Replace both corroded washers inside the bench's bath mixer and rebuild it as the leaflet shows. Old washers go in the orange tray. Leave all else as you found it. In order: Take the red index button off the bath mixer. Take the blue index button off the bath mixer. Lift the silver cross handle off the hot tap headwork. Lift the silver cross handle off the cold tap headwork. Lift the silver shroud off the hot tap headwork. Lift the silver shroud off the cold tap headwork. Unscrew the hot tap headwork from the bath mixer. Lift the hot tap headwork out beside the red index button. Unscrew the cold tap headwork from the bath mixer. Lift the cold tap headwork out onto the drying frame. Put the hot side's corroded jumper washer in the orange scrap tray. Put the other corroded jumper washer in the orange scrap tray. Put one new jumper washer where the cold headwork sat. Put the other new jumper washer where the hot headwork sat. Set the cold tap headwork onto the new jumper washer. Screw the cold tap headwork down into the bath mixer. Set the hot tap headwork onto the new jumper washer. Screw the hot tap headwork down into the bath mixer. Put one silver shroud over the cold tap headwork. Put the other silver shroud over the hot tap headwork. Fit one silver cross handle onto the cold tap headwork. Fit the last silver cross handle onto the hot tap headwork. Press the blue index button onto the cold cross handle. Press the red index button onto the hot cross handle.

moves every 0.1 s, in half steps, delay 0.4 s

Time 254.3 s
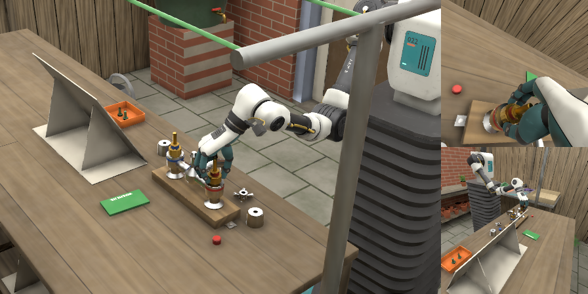C530 R500704563501600499400501492029t515524624i524568626m506568625r490541557l479541552e584687609

R502498498502588500500t501505499i499497499m500497499
R502496500502564500500t501499500i500501500m500501500r500499501
R502496500500520500500t501497500i500503500m500503500
R502498500500480498500t501495500i500505500m500504500
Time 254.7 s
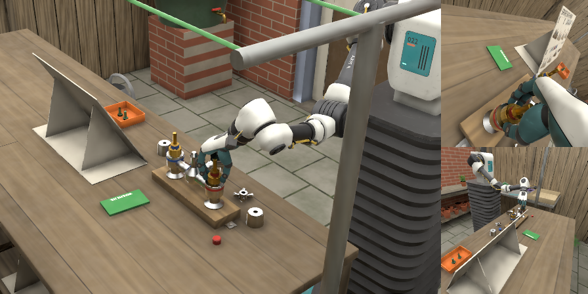C530 R501704563500600500422500563029t514524624i524568625m506568625r490542556l478542551e579676598

R504500500500440498500i500504500
R504500500500410500500t500498500m500503500r500500501l500499501
R504500500498394500500r500500502
R502498500498394500500i499501500r500499506l501498505
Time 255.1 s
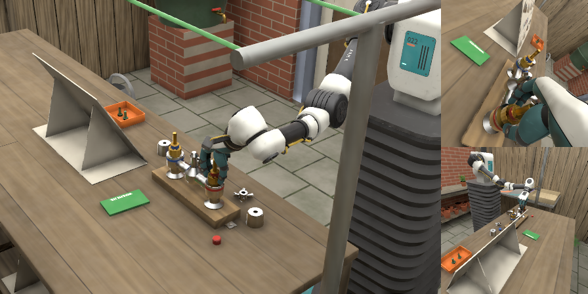C530 R500703563500600500436500577035t515521624i524571625m506571625r490541557l478542551e576670596

R502498502500392500500l501499504
R502500502500392502500r500500503
R502500500500392502500r500500502l500500504
R502498500500394500500r500500502
